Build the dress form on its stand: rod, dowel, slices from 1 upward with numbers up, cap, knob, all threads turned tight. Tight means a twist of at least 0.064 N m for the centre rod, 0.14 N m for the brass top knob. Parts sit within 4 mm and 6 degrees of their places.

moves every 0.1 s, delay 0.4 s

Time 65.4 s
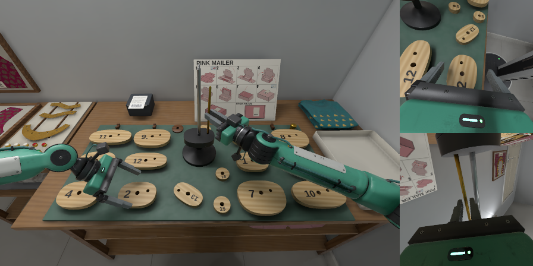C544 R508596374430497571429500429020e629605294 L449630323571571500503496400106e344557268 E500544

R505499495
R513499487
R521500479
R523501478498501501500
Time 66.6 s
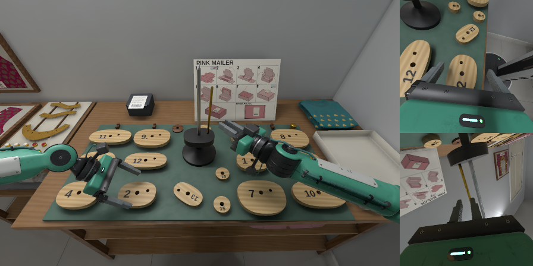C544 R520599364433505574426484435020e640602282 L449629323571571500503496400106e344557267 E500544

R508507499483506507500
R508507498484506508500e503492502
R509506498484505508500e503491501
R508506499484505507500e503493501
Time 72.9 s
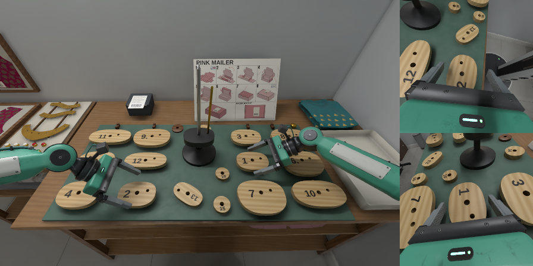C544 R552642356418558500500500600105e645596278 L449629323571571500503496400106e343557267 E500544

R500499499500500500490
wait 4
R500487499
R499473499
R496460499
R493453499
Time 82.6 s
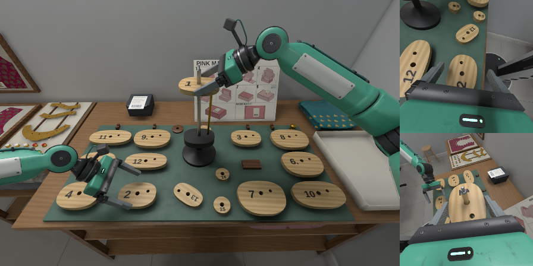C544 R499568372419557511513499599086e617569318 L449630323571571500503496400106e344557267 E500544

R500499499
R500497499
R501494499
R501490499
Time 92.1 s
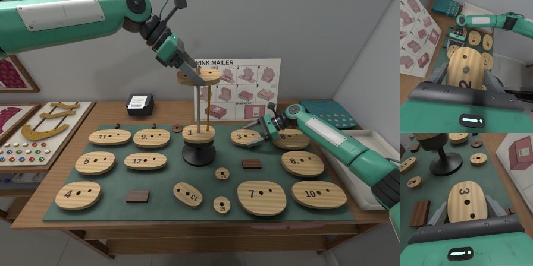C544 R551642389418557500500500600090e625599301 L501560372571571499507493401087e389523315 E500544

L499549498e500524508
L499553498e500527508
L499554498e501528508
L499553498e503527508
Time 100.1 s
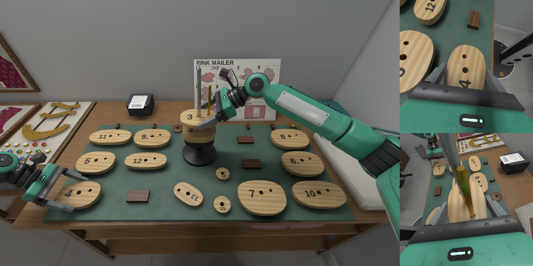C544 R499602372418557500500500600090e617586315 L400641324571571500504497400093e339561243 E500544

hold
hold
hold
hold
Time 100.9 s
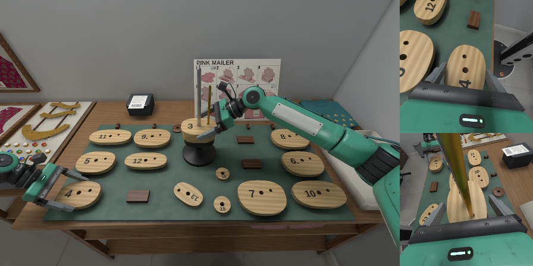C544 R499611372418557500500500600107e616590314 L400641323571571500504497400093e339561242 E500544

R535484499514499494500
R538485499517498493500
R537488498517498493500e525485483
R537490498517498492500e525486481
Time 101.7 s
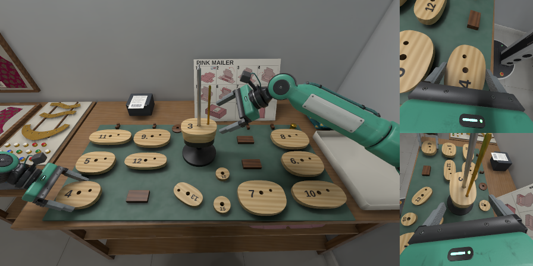C544 R520598372426565517495470595107e630580306 L400641323571571500504497400093e339561242 E500544

R531495496517497492500 L501488499
R531496495516497492500 L502479500
R531497495516496491500 L509477503
R530498495517496491500 L517477506
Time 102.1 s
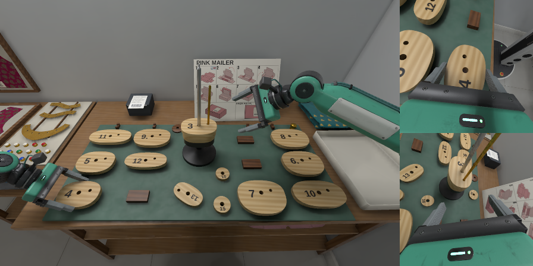C544 R534595371433567532486447584107e640575296 L400641323571571500504497400093e339561243 E500544

R529499495516496491500 L527471510
R529499494516496491500 L534464513499500500500
R529499493516496490500 L536462514499501500500
R529499493516496490500 L536461514
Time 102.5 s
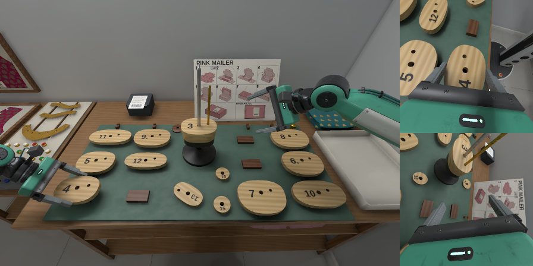C544 R548594369440566546474430566107e649573285 L402633325570571501504497400093e338560241 E500544

R528499493515495490500 L536461513
R527500492515495490500 L535461513
R527500492515495489500 L535460513
R526501492515495489500 L535460512
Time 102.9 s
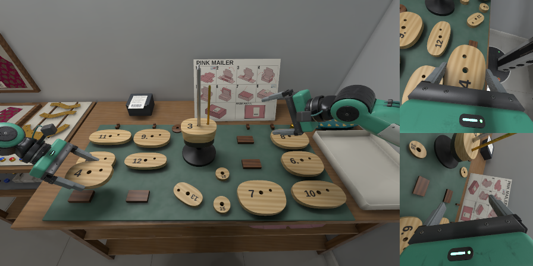C544 R560594367446561558459421546107e655571272 L417618331570571499503496400093e339559247 E500544

R525501492515495489500 L535460512499500500500e510477532
R525501492514495489500 L535460511e511473531
R525501492514495489500 L536460511500499500500e514478532
R523501492514495488500 L536462510e515482531
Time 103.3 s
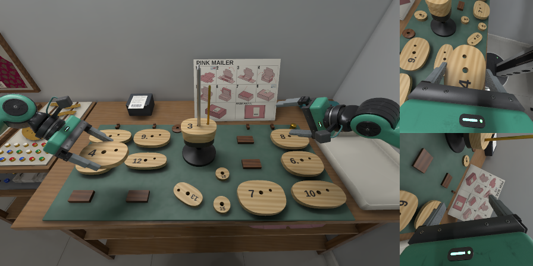C544 R572594364450555567444421523107e660567258 L432601337570571499503495400093e341557259 E500544

R522500492514495488500 L536461510e517479531
R521502492514495488500 L538461510500499499500e520476531
R520502492513495487500 L539463510
R519502492512495487503 L539465510500499500500
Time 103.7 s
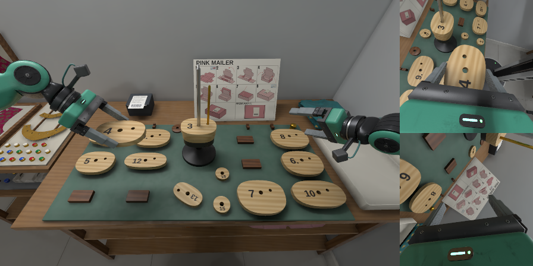C544 R583595361453547575430429501107e662562246 L448583342570571499504494400093e346547272 E500544

R518501493513495487500 L539465511
R516501494512495488500 L537468510500499499500
R509501495507497492500 L523480505
hold
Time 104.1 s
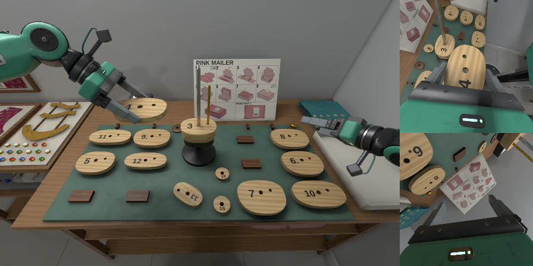C544 R592596358455540580418446482107e663557236 L465567347570571499505494400093e354537286 E500544

hold
L497499499500500500500
hold
hold
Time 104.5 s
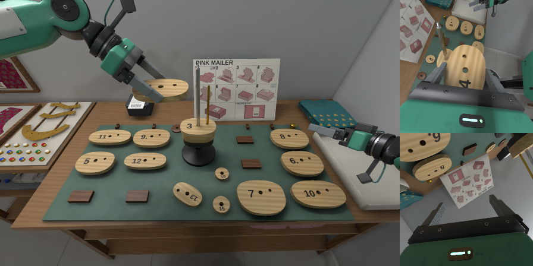C544 R597597356456535583413461470110e662553230 L478556350570571499506493400093e364529296 E500544

R500499499
hold
hold
hold
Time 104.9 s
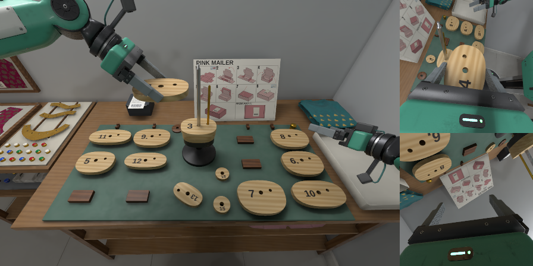C544 R598597356456535583413461470110e663553230 L478556351571571499506493400093e364529296 E500544

hold
L498500499
R497499500 L497500499
hold
R498499499
hold
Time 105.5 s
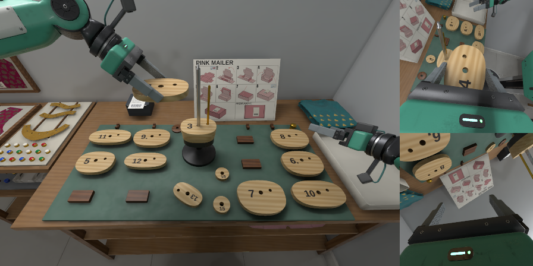C544 R598597356456535583413461470110e663553230 L478556351571571499506493400093e364529296 E500544

hold
R505500497505497494500 L516485504
R512502494510495488500 L532473510e528479521
R515504494512494486500 L534474511500499500500e530478520
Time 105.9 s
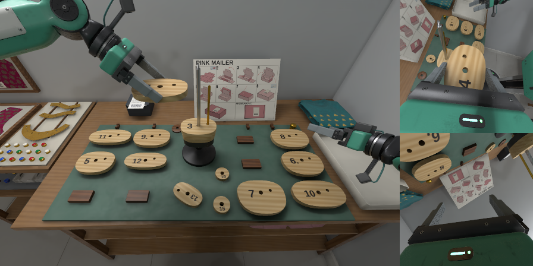C544 R597597356456536583413461470110e663554230 L477556351571571499506493400093e364529296 E500544

R513504494512494486500 L525481508
R510504494511494486500 L512488504
R507503495511494485500 L503493501
R507504495510494485500
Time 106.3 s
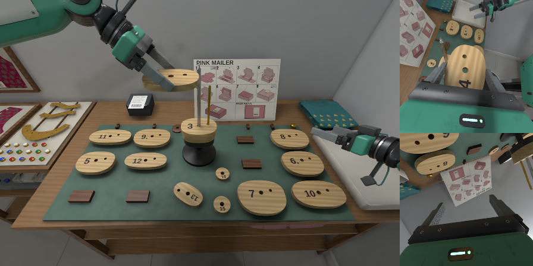C544 R601597354456532584411475463110e663552228 L486549354570571499506493400093e370525301 E500544

R508504496510494485500 L500499499
R507506496510493485500
R506505496510493485500
R505506496509493485500
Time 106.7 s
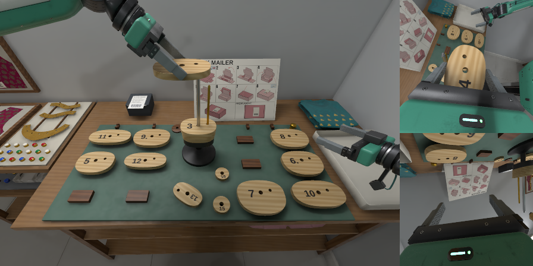C544 R605599353455529584412499453110e662549226 L491545356571571500507493400093e376521304 E500544

R504506497509493485500
R503506497509493485500
R503507497509493485500
R503508497508492485500
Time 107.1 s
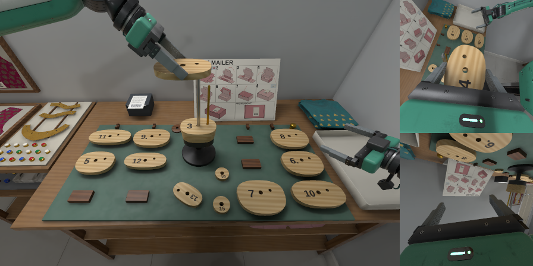C544 R609602351452526583422529445110e662548225 L492545356571571500507493400093e376521305 E500544

R502508497508492485500
R501508497508492485500
R501507498508492485500
R501508498507492484500
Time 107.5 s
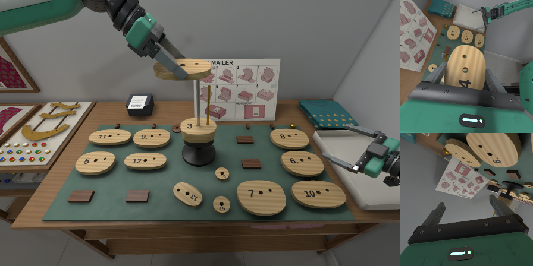C544 R611606350448527581438554443110e662549225 L492545356571571500507493400093e376521305 E500544

R501509497507491484500
R501510497507491485500
R500510498507491485500
R500510498506491485500
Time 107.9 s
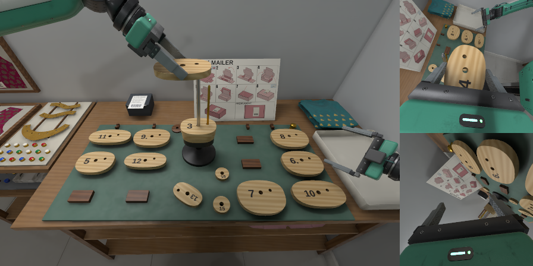C544 R612609350445529578457570444110e662549227 L492545356571571500507493400093e376521305 E500544

R500510497506490485500
R499511497506490485500
R499511498505490485500
R500511498505490485500
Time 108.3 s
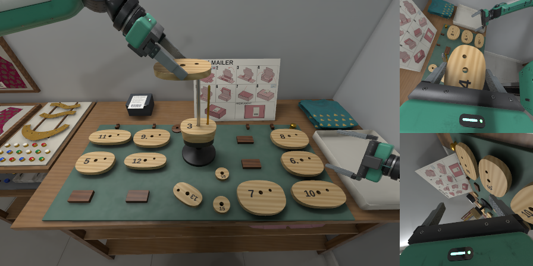C544 R612615349441535573487585448110e662550229 L492545356571571500507493400093e376521305 E500544

R500511498505490486500
R500509498504491488500
R500506498503494491500
R499503498502497495500
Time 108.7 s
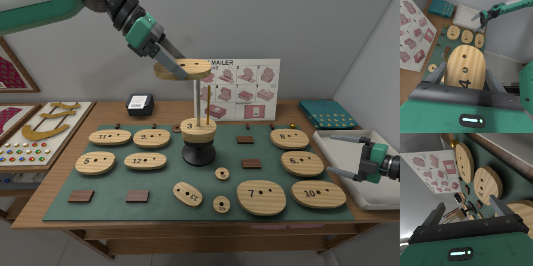C544 R613620348439542567511588455110e663551231 L492545356571571500507493400093e376521305 E500544

R498501498501498498500
R499500499500499499500
hold
hold
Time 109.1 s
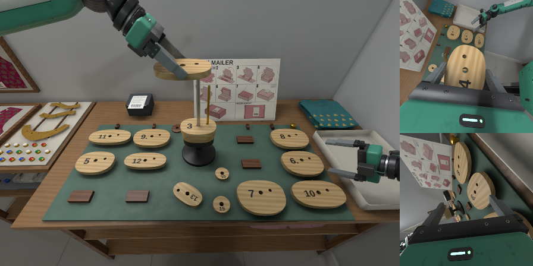C544 R613624348439549562534587464110e663553233 L492545356571571500507493400093e376521305 E500544

hold
L505499511
L512500524
L518501532499500500500
L519502534e530501522
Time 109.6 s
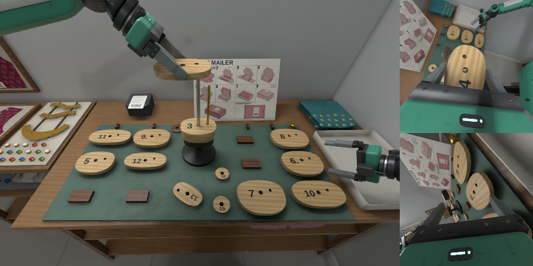C544 R613625348439550561535587464110e663553233 L492545356571571500507493400093e376521305 E500544

L513506524
L505510511
L500515503
L499520499
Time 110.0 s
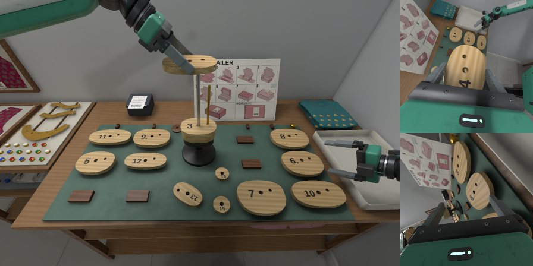C544 R613625348439550561535587464110e663553233 L496545365571571499506492401093e384521311 E500544

L499528498
L499532499e497513503
R499499499 L499526499
L498519498
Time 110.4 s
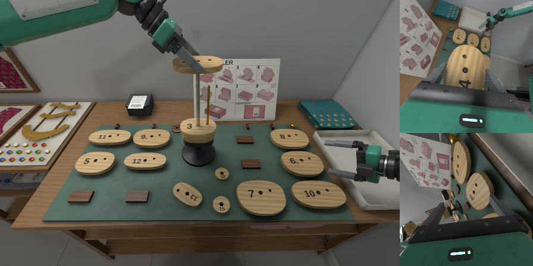C544 R613625348439550561535587464110e663553233 L500550373571571499507492401093e389523315 E500544

L498520498
L498527499
L499537499
L499546498e501518506
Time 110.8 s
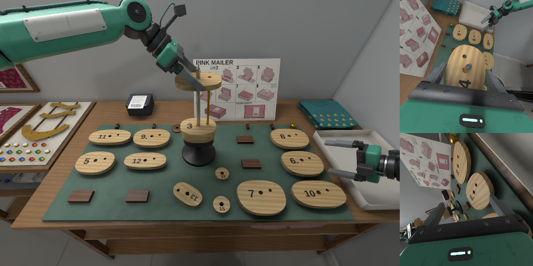C544 R613625348439550561535587464110e663553233 L501563373571571499507492401093e388528316 E500544

L499551498
L499549498
L499542498
L499534498
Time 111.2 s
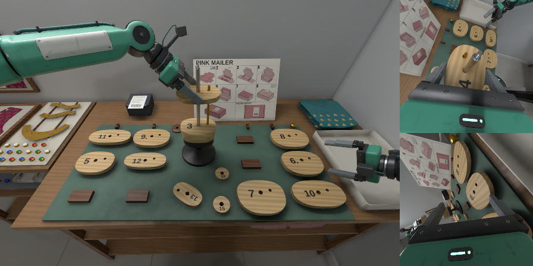C544 R613625348439550561535587464110e663553233 L500576373571571499507492401093e386535318 E500544

L499523498
L499514498500500500516
L499505498
hold
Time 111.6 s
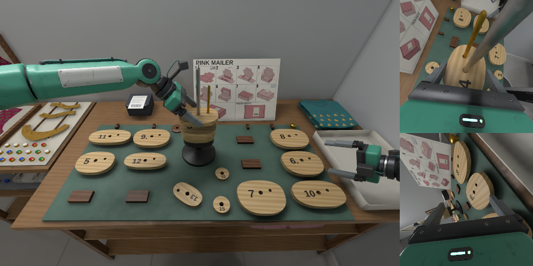C544 R613625348439550561535587464110e663553233 L501597372571571500507493401093e386544320 E500544

hold
L499499499
hold
hold
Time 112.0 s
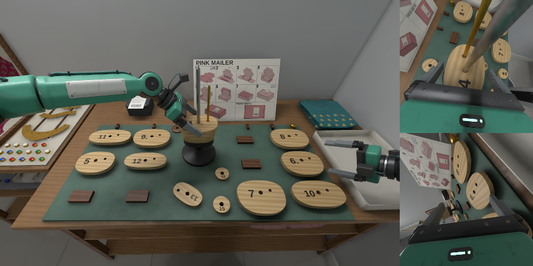C544 R613625348439550561535587464110e663553233 L500605372571571500507493400109e386548321 E500544

hold
L497489499e500493499
L492481499e496489496
L479483498
L464489497500501500500
